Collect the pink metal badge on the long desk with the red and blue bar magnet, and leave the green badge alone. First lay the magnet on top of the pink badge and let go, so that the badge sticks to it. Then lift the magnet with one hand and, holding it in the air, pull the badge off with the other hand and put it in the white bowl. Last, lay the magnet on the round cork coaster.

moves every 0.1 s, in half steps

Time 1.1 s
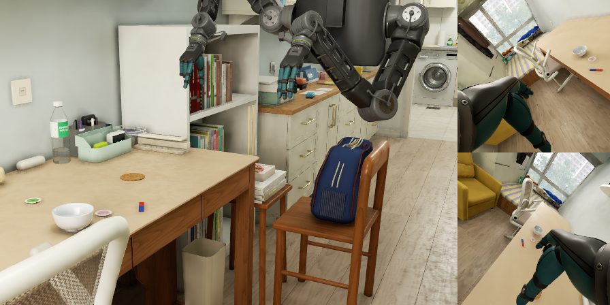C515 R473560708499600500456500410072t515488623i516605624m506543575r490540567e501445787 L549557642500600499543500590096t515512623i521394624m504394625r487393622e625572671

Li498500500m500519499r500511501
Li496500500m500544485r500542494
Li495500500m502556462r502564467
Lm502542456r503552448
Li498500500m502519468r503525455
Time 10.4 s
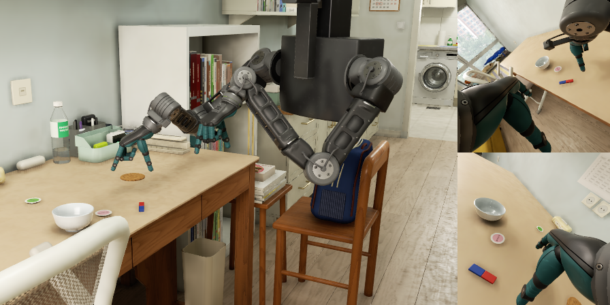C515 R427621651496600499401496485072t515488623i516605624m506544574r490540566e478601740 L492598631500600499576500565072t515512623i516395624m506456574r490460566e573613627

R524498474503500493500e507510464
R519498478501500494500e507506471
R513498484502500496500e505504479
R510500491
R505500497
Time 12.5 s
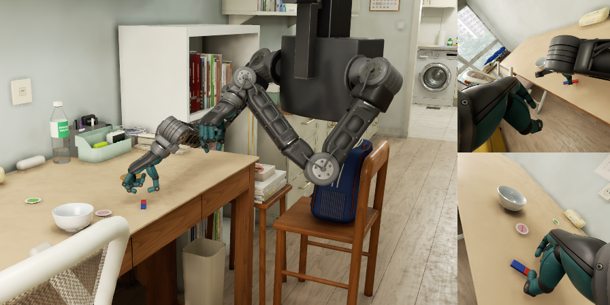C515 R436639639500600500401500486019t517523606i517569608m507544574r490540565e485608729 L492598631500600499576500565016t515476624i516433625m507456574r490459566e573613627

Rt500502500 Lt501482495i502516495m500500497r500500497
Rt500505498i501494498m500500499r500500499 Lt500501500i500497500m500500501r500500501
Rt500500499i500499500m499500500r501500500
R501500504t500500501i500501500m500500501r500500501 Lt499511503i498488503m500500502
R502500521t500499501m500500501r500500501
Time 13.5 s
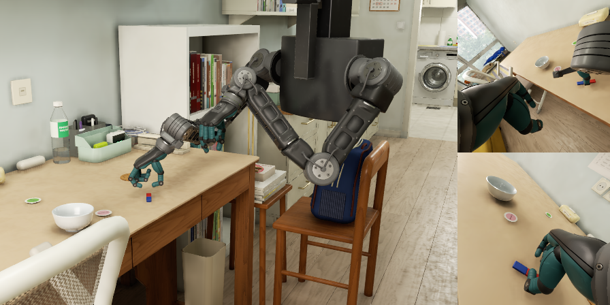C515 R438639655500600500401500485017t517525606i517569608m506544575r490540566e486609744 L492598631500600500576500565017t515476624i515431625m506456574r490459566e573613627

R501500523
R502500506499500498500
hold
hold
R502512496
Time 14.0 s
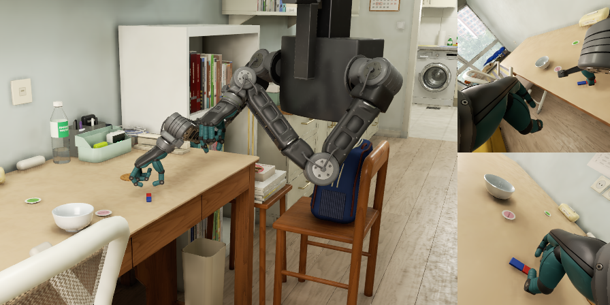C515 R438640657501600499401501485017t517525606i517569608m506544575r490540566e486609747 L492598631500600499576500565017t515476624i515431625m506456574r490459566e573613627

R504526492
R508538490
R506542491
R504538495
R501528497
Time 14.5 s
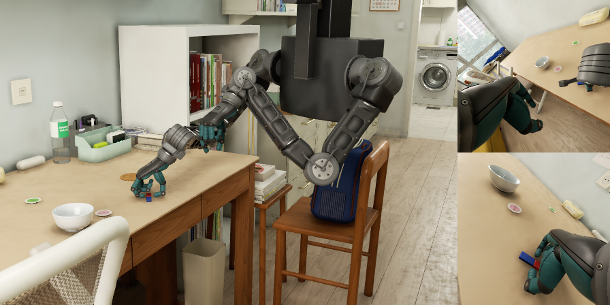C515 R440649655501600500401501485017t517525606i517569608m506544575r490540566e489611746 L492598631500600499576500565017t515476624i515431625m506456574r490459566e573613627

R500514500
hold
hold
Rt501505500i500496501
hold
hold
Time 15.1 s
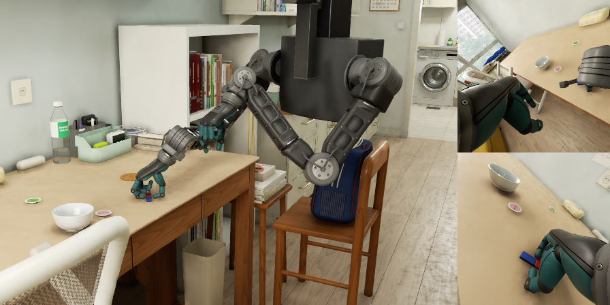C515 R439650655500600499401500485012t517528606i517566607m506544575r490540566e489612746 L492598631500600499576500565017t515476624i515431625m506456574r490459566e573613627

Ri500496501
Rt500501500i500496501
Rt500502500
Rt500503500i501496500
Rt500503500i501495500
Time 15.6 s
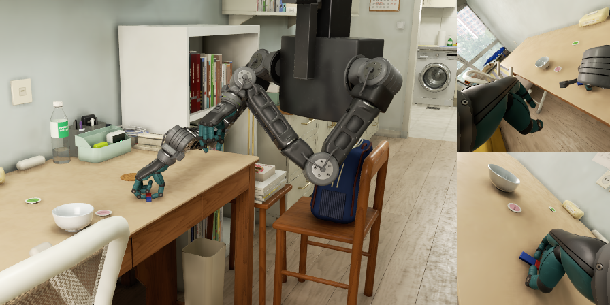C515 R439650655500600499401500486006t518532606i518561607m506544575r490540566e489612746 L492598631500600499576500565017t515476624i515431625m506456574r490459566e573613627

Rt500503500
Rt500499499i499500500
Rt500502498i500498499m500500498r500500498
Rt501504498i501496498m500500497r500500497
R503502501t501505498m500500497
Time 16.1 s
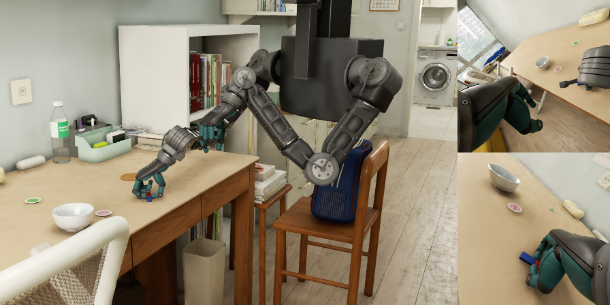C515 R439650655500600499401500486004t518533606i519560607m506544572r490540564e489612746 L492598631500600499576500565017t515476624i515431625m506456574r490459566e573613627

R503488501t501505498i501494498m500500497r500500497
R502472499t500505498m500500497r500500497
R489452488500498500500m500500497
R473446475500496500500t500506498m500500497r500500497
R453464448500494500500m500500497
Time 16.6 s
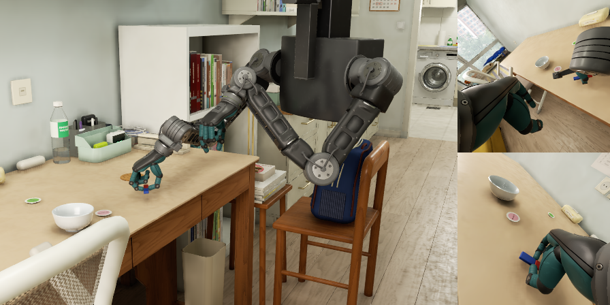C515 R436640651501600499401501484004t518533606i518560607m506544568r490540560e486610743 L492598631500600499576500565017t515476624i515431625m506456574r490459566e573613627

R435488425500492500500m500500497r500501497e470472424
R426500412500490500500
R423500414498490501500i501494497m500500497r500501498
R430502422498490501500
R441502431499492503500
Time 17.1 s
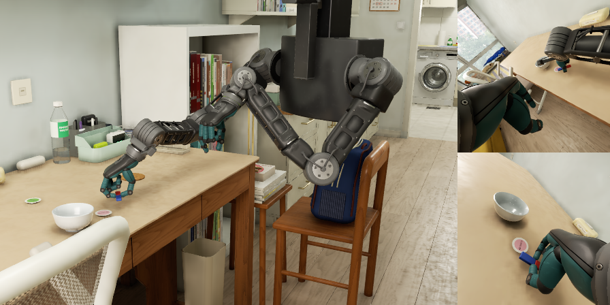C515 R418641630501600500403501476004t518533606i518560608m506544564r490541557e480601721 L492598631500600499576500565017t515476624i515431625m506456574r490459566e573613627

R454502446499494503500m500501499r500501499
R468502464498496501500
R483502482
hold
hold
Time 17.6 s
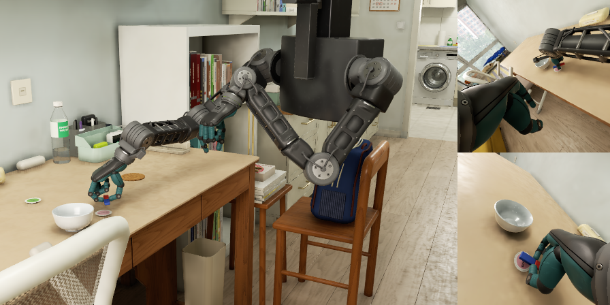C515 R412641624501600499404501473004t518533606i518560608m506545563r490542556e480595710 L492598631500600499576500565017t515476624i515431625m506456574r490459566e573613627

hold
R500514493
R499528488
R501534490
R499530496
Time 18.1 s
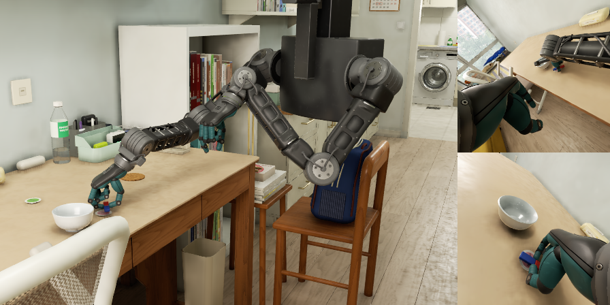C515 R412646622501600499404500473004t518533606i518560608m506545563r490542556e481596708 L492598631500600499576500565017t515476624i515431625m506456574r490459566e573613627

R499520498
hold
R500500500
hold
Rt500504499i501495498r500501500
Rt500501499i500498499r500501500
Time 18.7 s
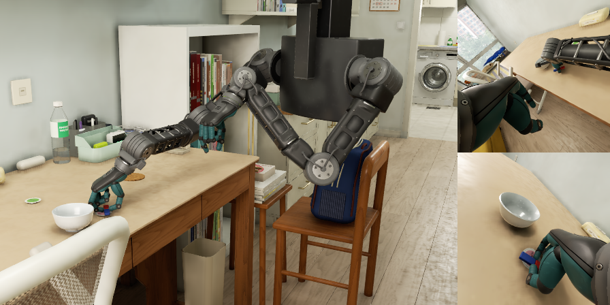C515 R412648622501600499404500473004t518533606i518560608m506545563r490542556e481596708 L492598631500600499576500565017t515476624i515431625m506456574r490459566e573613627

Rt500499500i500501500r500499500
Rt500496502i499503500r500499500
Rt500494502i500505500
Rt499493500i499509499m500499505r500499504
Ri499506500m500498507r500499505
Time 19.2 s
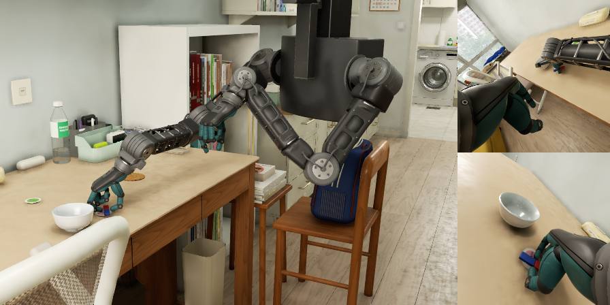C515 R412648622501600499404500473013t517527608i518565608m506544564r490542557e481596708 L492598631500600499576500565017t515476624i515431625m506456574r490459566e573613627

Rm500498508r500500507
R500498500t500498499i500501500m500500506r500499506
R499486506i500501500m500501504
R498472511
R496470519r500500501
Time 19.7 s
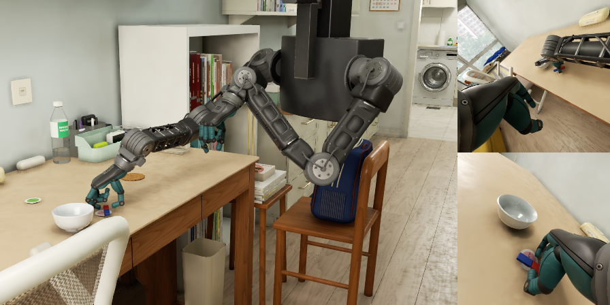C515 R412645623500600499404500473018t517524606i517570608m506543573r490540565e481596709 L492598631500600499576500565017t515476624i515431625m506456574r490459566e573613627

R497478524m500500501
R498490518
hold
R500500500
hold
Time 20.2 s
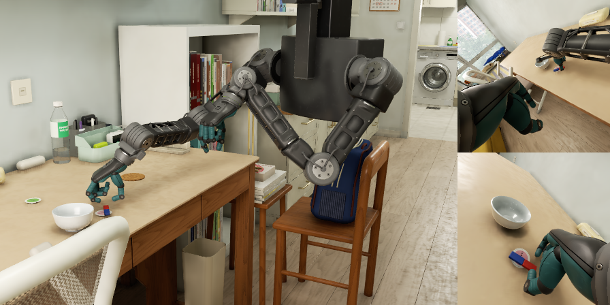C515 R411642626500600499404500473018t517523606i517570608m506543574r490540566e480597713 L492598631500600499576500565017t515476624i515431625m506456574r490459566e573613627

R500502500
R499514503
R499528506
R499532506
R499528503
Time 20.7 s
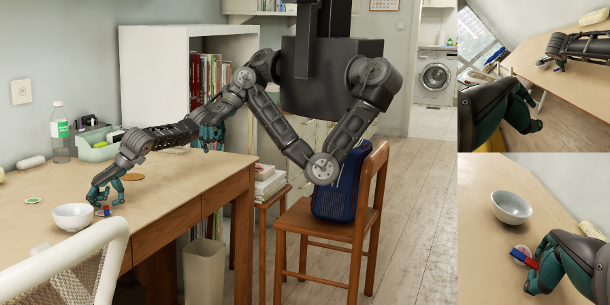C515 R411647627501600499404500473018t517523606i517570608m506543574r490540566e480598713 L492598631500600499576500565017t515476624i515431625m506456574r490459566e573613627

R500516500
hold
hold
hold
Rt500505500i500495500
hold
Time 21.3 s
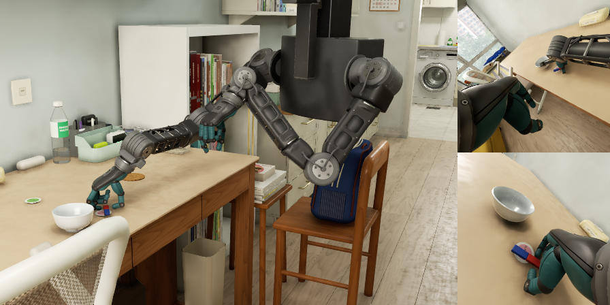C515 R411649627501600499404500473015t517525606i517568608m506543574r490540566e481598713 L492598631500600499576500565017t515476624i515431625m506456574r490459566e573613627

hold
Ri501495500
Rt501501500i501495500
Rt500497500i501495500
Ri500495500
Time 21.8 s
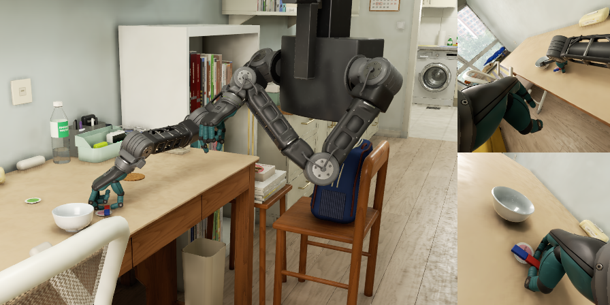C515 R411649627501600499404500473010t517527606i518561608m506543574r490540566e481598713 L492598631500600499576500565017t515476624i515431625m506456574r490459566e573613627

Ri500495500
Ri501495500
Ri501495500
Ri501495500
Rt500501500i500499499
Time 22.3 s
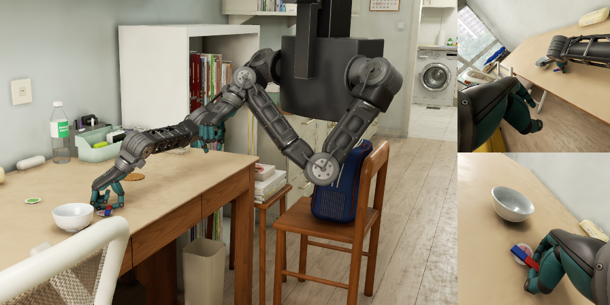C515 R411649627501600499404500473009t517525606i519554609m506543574r490540566e481598713 L492598631500600499576500565017t515476624i515431625m506456574r490459566e573613627

Rt500504499i500498498m500500499r500500499
Rt501507498i501495496m500500497r500500497
R500494500t501507498i501494496e492494503
R498478501t500507498i501492496m500500497r500500497
R498458501i501491496m500500497r500500497
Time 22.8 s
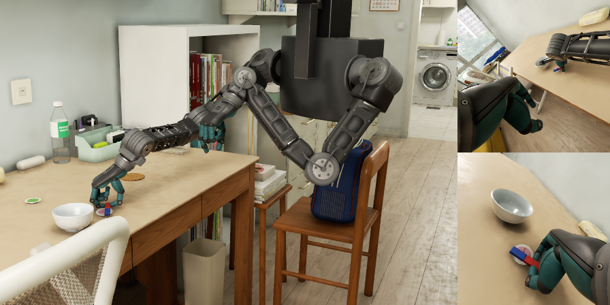C515 R411646627500600499404500473004t518531607i518556609m507544571r490540562e480597714 L492598631500600499576500565017t515476624i515431625m506456574r490459566e573613627

R500438500m500500497
R507432507493496504500m500500497r500500497
R518440519483492511500
R528458531476488514500t500503497m500500497r500501497 L496500501503498501500
R535470534472486516500 L487502502507494500500
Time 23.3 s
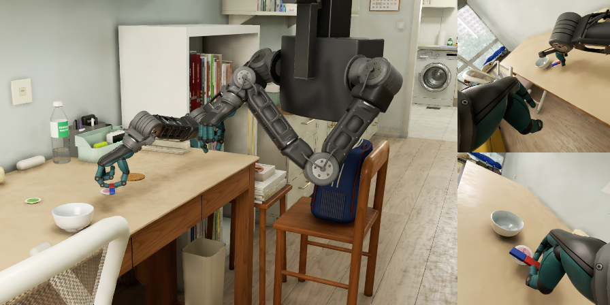C515 R415631631493599486406489468004t517531607i518557610m507544566r490541558e479601725 L492598631500600501576500565017t515476624i515431625m506456574r490459566e573613627

R536478531471486517500 L474502498514490500500e482490510
R535480530471486517500i502489494m500500497r500501498 L462500494522484500500e475482502
R533480531471486517500 L452500494527480501500e469474494
R534482533471486517500 L448500494530480502500e468470485
R532482534471486517500m500501499r500501500 L448502494532478500500e471470479
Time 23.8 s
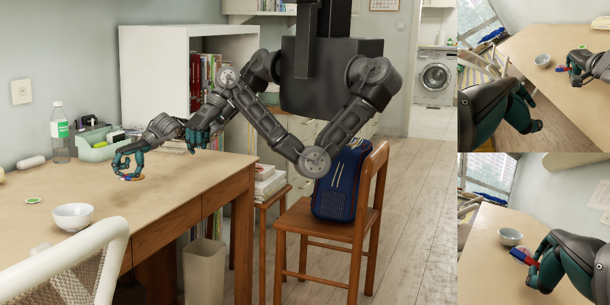C515 R424626638481589459415464462004t517531607i518557610m507544563r490542556e485608749 L480598630498597523565484575017t515476624i515431625m506456574r490459566e566608627

R533484531471486517500 L448502494532478500500e473468477
R533484531471486517500 L447502492532478500500e475468478
R533484531471486517500 L447502492532478500500e477468477
R531482532471486517500 L448502494530476502500e479468476
R531482532471486517500 L448502494530476502500e480468477
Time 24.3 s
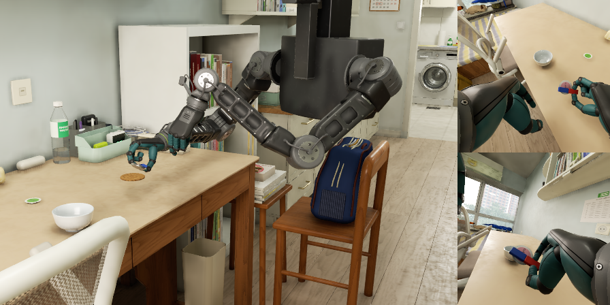C515 R432620645475571435427442464005t517531607i518557610m507545563r490543556e495610768 L466598630490587548548462579017t515476624i515431625m506456574r490459566e560599621

R530484530471486517500 L446502495532478500500e481468479
R527488525474488515500 L446504495533478502500e483468478
R522490519479492512500 L449506503528480503500e485468481
R516490513484494508500 L451510514524482500500e486470486
R508494509492496506500 L459512525517486500500e486474490
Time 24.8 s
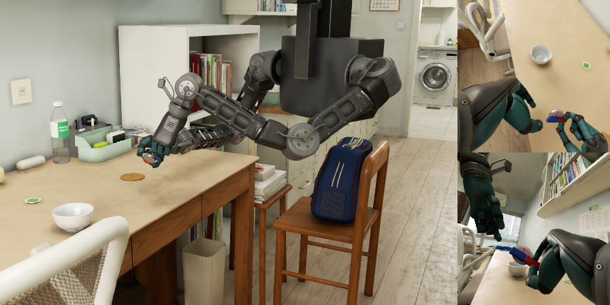C515 R439617650475555420437428470005t517531607i518557610m507545563r490543556e509615774 L452600631479572566535442574017t515476624i515431625m506456574r490459566e555590616

R501498504497498502500 L471510532e492480491
L483506526e495488496
L495504511e499496498
R502500499 L501502502
hold
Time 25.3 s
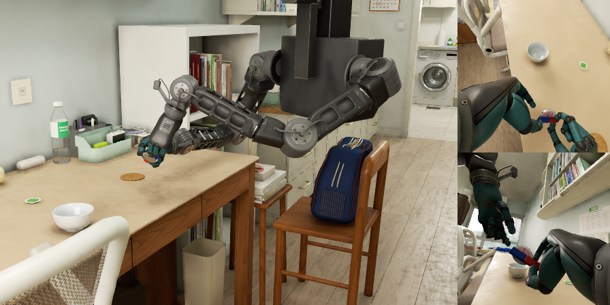C515 R439616650475554420438427471005t517531607i518557610m507545563r490543556e510615774 L449601636477571567534441573017t515476624i515431625m506456574r490459566e553587615

hold
L489508505502502496500e489482498
L476516511503504491500e478462500
L468524517502504489500e471452507
Rt499503498i503489493 L467530522503504491500e472454516
